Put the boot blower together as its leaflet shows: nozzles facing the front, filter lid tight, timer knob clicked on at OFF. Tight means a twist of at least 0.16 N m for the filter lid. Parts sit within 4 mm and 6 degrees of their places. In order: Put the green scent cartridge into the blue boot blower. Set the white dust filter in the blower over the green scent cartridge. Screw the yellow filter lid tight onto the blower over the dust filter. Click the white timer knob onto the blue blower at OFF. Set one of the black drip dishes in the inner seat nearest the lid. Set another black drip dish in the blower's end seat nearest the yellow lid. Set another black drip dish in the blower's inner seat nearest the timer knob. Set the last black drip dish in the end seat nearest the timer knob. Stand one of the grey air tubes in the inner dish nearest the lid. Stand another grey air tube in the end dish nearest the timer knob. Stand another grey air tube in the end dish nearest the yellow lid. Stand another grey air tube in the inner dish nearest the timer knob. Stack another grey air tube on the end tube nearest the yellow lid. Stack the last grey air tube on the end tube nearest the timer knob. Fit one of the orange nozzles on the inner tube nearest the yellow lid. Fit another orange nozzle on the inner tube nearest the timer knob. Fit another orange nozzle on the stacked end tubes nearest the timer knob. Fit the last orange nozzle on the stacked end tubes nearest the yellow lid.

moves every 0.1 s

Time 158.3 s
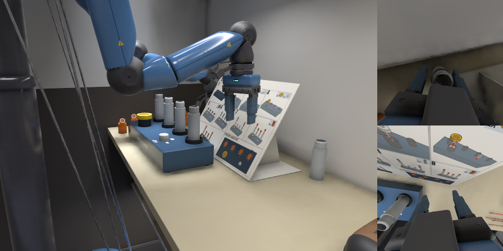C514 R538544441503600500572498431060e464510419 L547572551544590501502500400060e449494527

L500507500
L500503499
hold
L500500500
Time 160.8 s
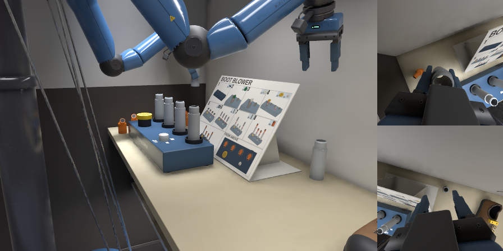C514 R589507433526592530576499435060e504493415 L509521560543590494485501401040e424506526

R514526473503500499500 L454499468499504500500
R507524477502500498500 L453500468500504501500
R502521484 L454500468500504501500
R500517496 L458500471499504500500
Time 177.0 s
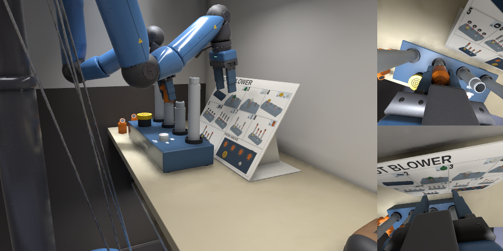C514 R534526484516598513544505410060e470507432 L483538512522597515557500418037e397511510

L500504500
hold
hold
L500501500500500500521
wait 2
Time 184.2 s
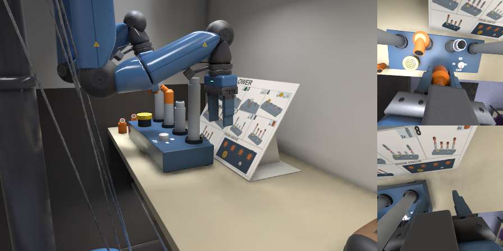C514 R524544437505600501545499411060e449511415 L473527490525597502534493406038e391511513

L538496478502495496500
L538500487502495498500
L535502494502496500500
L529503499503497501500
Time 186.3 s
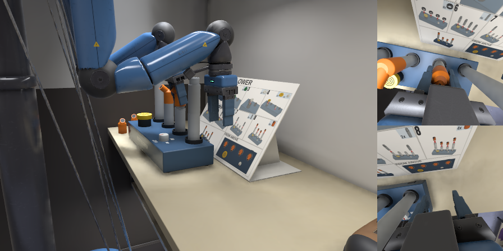C514 R524544437505600501545499411060e449511415 L495538487524596513544501410038e411510505

L499506500
L499504500
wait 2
L500501500500500500520
hold
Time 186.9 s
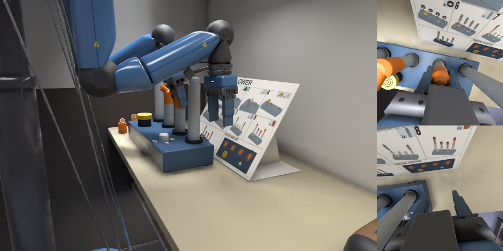C514 R524544437505600501545499411060e449511415 L495539487524596513544501410038e411510506

hold
hold
hold
L500499500
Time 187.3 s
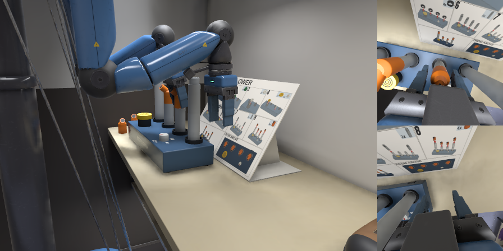C514 R524544437505600501545499411060e449511415 L495540487524596513544501410058e411510506

L500498500
L500491500500501498500
L501483500500501497500
L501474501499500495500
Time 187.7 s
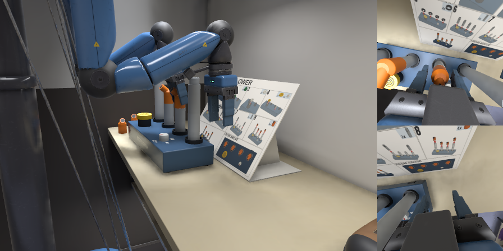C514 R524544437505600501545499411060e449511415 L495536487526596512543500410058e411510506

L501466501499500494500
L500463502499501493500
L500464502499501493500
L500471502499500494500
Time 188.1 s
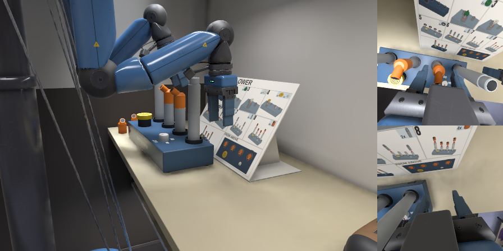C514 R524544437505600501545499411060e449511415 L495522487535593510542494410058e412510505

L501479502499500496500
L500489501
hold
hold
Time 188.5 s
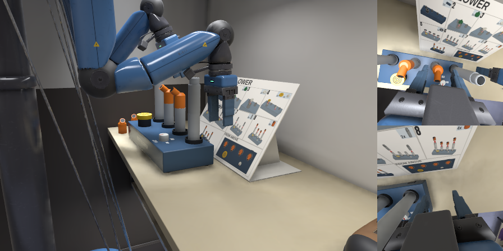C514 R524544437505600501545499411060e449511415 L495514488539592509542491410058e413510505

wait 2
B499500500
B492498504
B479495510
L498499499 B465491517
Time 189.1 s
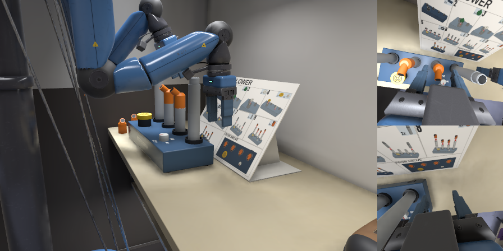C514 R522544437504600501546499411060e446511413 L493515488538592510543491410058e409510502

B453489521
B446487525
B444486526
B446486526
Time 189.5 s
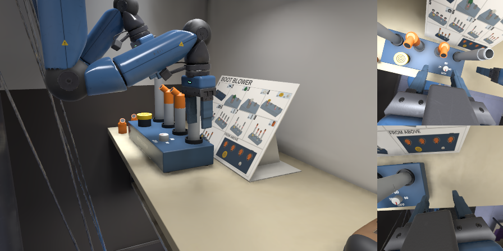C514 R505543429504600502553499415060e431511399 L472515477538592513550491414058e388510487

B452488523
B464490518
B478494512
B492497506
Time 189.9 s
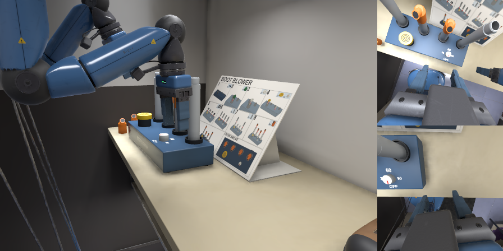C514 R493543422505600502558499418060e420511388 L457514468538591515555492417058e373510473

hold
hold
hold
hold
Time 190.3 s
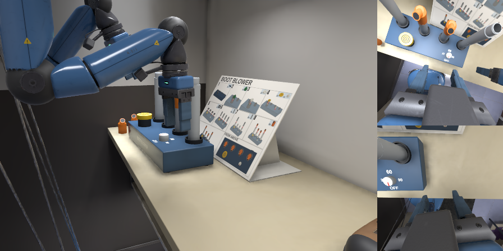C514 R494544424504600502558499418060e421511389 L458515470537592515555491417058e373510473

hold
hold
hold
hold
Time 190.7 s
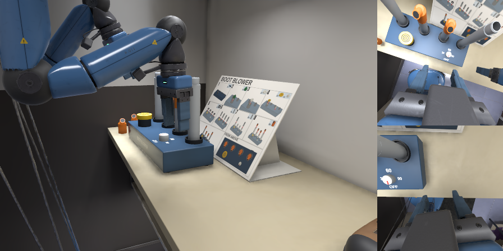C514 R493543423504600502558499418060e420511388 L458514469537592515555491417058e373510473

hold
L496503506499498500500
L491506513498496500500
L486510521497493501500
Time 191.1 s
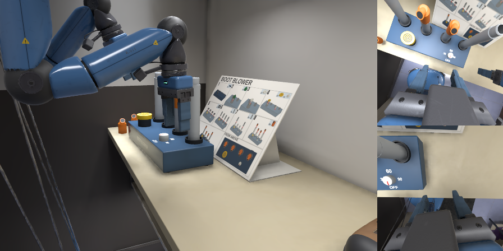C514 R494544423504600502558499418060e421511389 L456516472537592515557490419058e370510474

L483514528497490502500
L480518537496488503500
L477521543496486503500
L475522545496485503500
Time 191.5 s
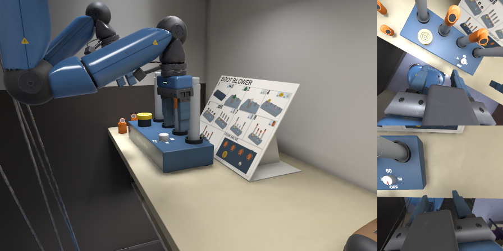C514 R494543423504600502558499418060e420511389 L448523488530594515571488431058e361511476

L474521546496485503500
L476521546496485503500
L478521546497484503500
L482521547497484504500
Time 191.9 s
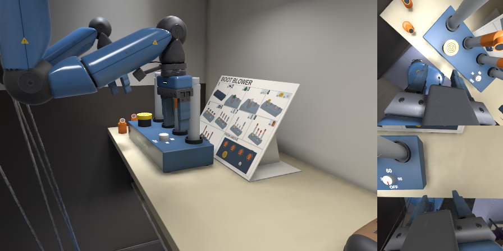C514 R493543423504600502558499418060e421511389 L438532509522596514586487450058e355511475

L487521549498485504500
L492520551498485503500
L495519551498484503500
L499518552499484503500
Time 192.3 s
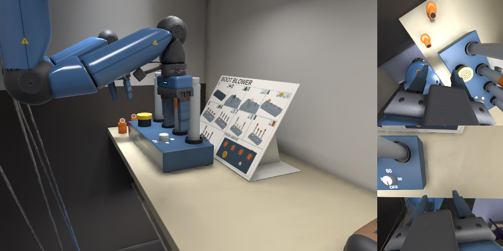C514 R494543423504600502558499418060e420511389 L434541531514598514596490472058e362511478

L501518553499484504500
L502518553500484504500
L502518552500485503500
L502519550500485503500
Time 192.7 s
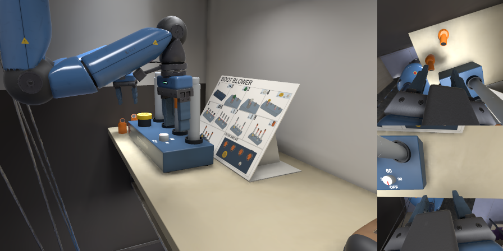C514 R494543423504600502558499418060e420511389 L435550554505599514600495496058e373509490

L502520548500485503500
L502521541501488503500
L502520532501491502500
L502518522501493501500
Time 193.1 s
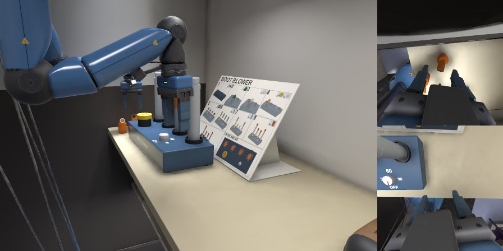C514 R494543423504600502558499418060e420511389 L436559572498599514599500515058e382504502

L501515515501495501500
L500511507
L500507501
hold
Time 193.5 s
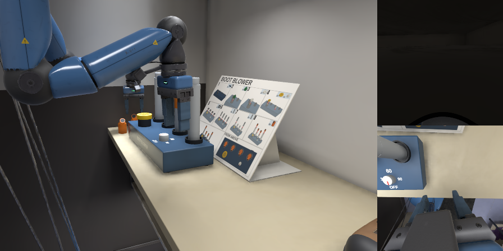C514 R494543423504600502558499418060e420511389 L436565576497599514598500520058e384502506

hold
L499500499
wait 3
L499500498
L498500498
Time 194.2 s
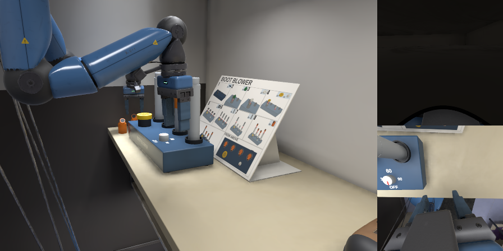C514 R494543423504600502558499418060e421511389 L436565576497599515598500519058e384502506

hold
hold
hold
L499504499
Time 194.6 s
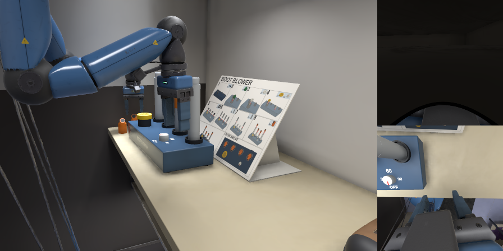C514 R494543423504600502558499418060e421511389 L436565576497599515598500519058e384503505

L499510499
L500516499
L500520499
L500522499
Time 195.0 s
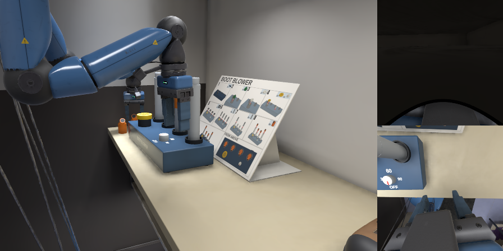C514 R494543423504600502558499418060e420511389 L436572576497599515598500519058e385502506

L499521499
L499517498
L499512498500500499474
L499506499
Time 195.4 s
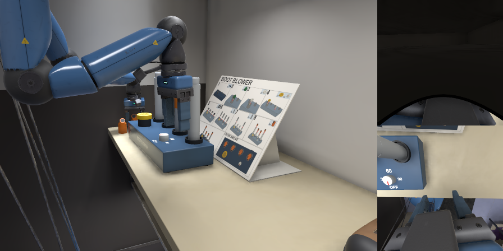C514 R494543423504600502558499418060e420511389 L437580576497599514598500519058e386501507

L499503500
hold
hold
hold
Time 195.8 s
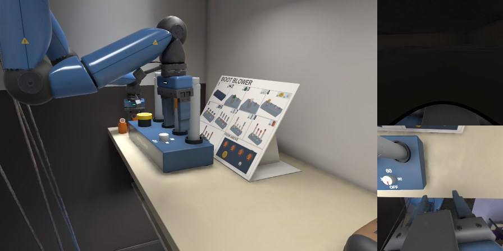C514 R494543423504600502558499418060e420511389 L437580576497599514598500519037e386501508

hold
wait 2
R505500496 L499492498
R513500493 L499483498
R521501490 L499478493500501500500
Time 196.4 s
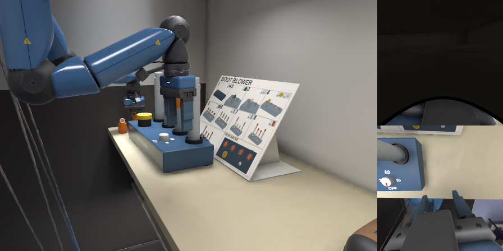C514 R496543422504600502558499418060e422511389 L437577576498599515598499519037e385502507

R527501488 L500475485500503500500
R530500485499500501500 L501471476500505500500
R531500485 L501468469499507500500
R526500487499499500500 L502471461499509500500
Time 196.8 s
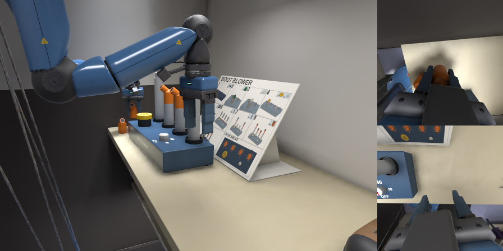C514 R510544416503600501558499418060e433510393 L437564566499599515599499512037e380506499

R519500490 L503475455499510500500
R511500494500500500500 L503477451499510500500
R505500497 L502477450499511500500
R501500498 L502477450499511500500
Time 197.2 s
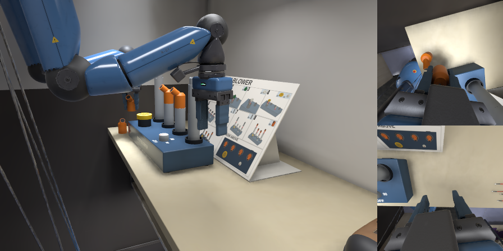C514 R516544413502600501559499419060e438510393 L439553546501599514600499496037e374509488

L503478451499511499500
L503478450499511499500
L504478450499511500500
L506477451499511499500
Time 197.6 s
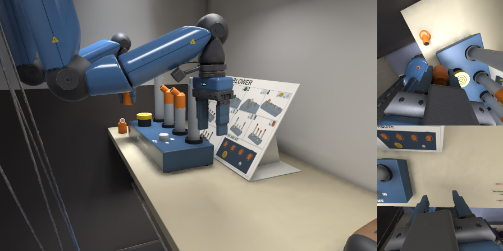C514 R516543413503600501559499419060e438510393 L440542525505599513598498480037e368510481

L509477453500511497500
L514478456501511495500
L520478459501511493500
L527478463501512492500
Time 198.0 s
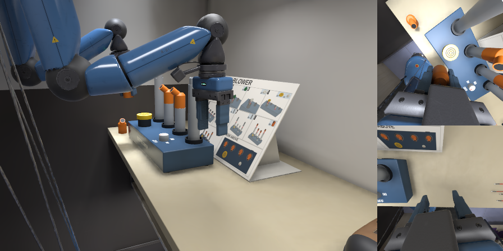C514 R516543413503600501558499419060e438510393 L447532506514598513593492464037e367511479

L534478465501512493500
L539478468501511494500
L541478470500511494500
L541478471500511495500
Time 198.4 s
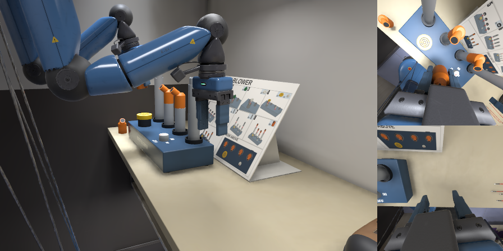C514 R516544413503600501558499419060e438510393 L463522491525596511584484448037e379509478

L541478472501511495500
L541478472501511496500
L541478471501511497500
L540478471502511498500
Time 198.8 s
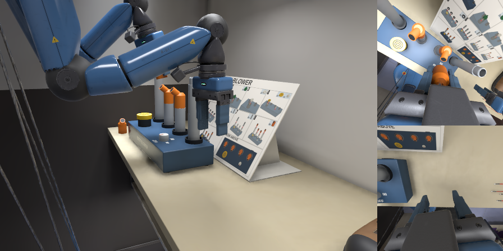C514 R516543413503600501558499419060e438510393 L482512479532595508573481434037e396503475

L539479472502510500500
L538481473502510502500
L535485474502509503500
L528492478502508505500
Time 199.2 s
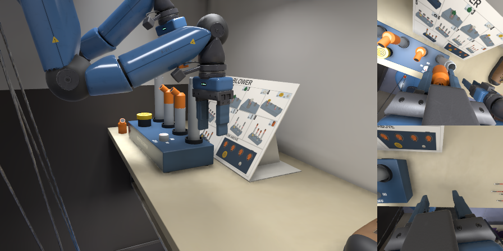C514 R516544413503600501558499419060e438510393 L499504467530595506563485424037e413493470

L521498483502506506500
L514502488501504506500
L508505492501503505500
L502506497501502504500
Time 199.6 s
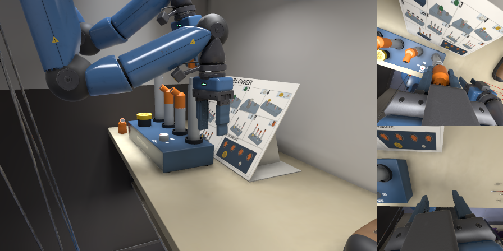C514 R516544413503600501558499419060e438510393 L506505461521597507558493419037e422485466

L499506499500500503500
L498503500
L498501500500500500500
hold
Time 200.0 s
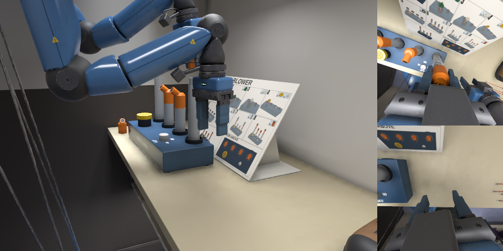C514 R516544413503600501558499419060e438510393 L507506461519598507558494419037e423484466

hold
hold
hold
R498501499
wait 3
L499502500501500501500
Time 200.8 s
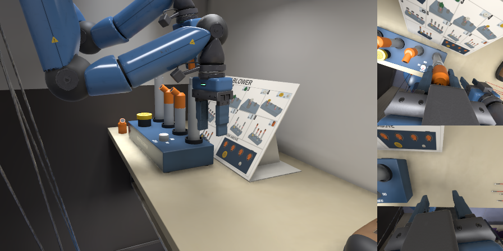C514 R516544413503600501558499419060e438510393 L506506461519598507558494419037e423484466

L499504500501500502500
L499506500501500503500
R499500499 L498508500501500503500
L498510500500500503500
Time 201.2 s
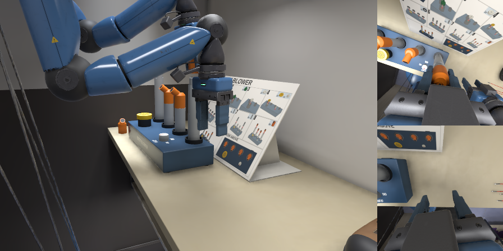C514 R516544413503600501558499419060e438510393 L507509462515599508558498419037e424483466

L498511500500500503500
L498512500
L498512499
L498511499
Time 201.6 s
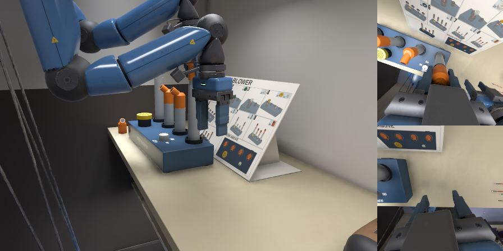C514 R516544413503600501558499419060e438510393 L506514462512599508558500419037e423484467

L498508499
L498506499
L499505499
hold
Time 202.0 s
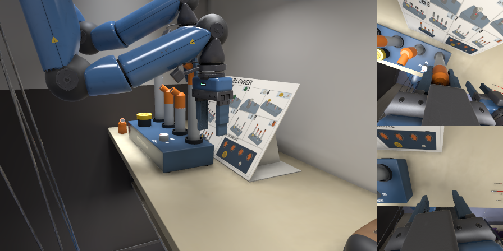C514 R516544413503600501558499419060e438510393 L506517462512599508558500419037e422484467

hold
L499501500500500500521
hold
hold
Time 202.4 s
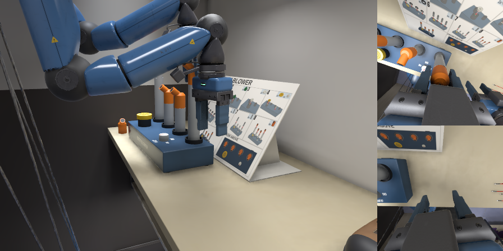C514 R516544413503600501558499419060e438510393 L506517462512599508558500419052e422484467

hold
hold
hold
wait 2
L493498495
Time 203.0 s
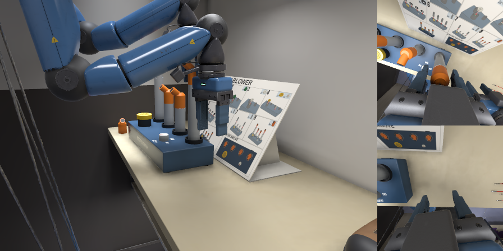C514 R516544413503600501558499419060e438510393 L506517462512599508558500419058e422484467

L485495490500500499500
L479492484499500495500
L474491480498500492500
L468491480498500490500
